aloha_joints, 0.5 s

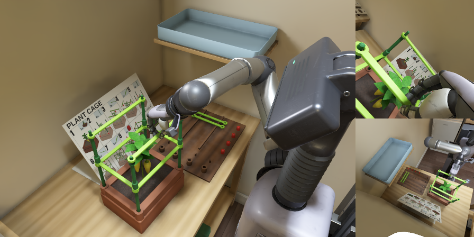R joints 130 45 89 123 -91 -92 81, 415 -54 1129, 5 -2 -100, 100 -7 5, 6, tips 13 29 104, 19 48 105, 8 48 105, -8 29 55. Torso joints 737. Base. Camera 87 392 1657, 39 -65 -65, -85 -52 1
[2.267, 0.777, 1.549, 2.147, -1.590, -1.614, 1.416, 0.08, 0.013, 0.029, 0.104, 0.019, 0.048, 0.105, 0.008, 0.048, 0.105, -0.008, 0.029, 0.055, 0.737, 0.000, 0.000, 0.000]

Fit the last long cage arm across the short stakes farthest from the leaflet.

[2.259, 0.780, 1.540, 2.161, -1.602, -1.605, 1.428, 0.00, 0.014, 0.047, 0.097, 0.017, 0.039, 0.102, 0.005, 0.038, 0.100, -0.008, 0.029, 0.055, 0.737, 0.000, 0.000, 0.000]
